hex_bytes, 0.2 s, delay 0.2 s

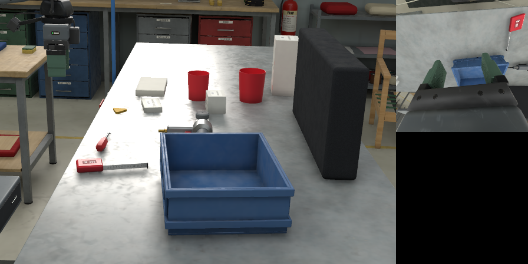R -311 332 1378, -1 100 -4, -12 3 99, 75. Camera 705, 1 33 94, 100 -3 0

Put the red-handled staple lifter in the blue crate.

778A138EB86C832653572
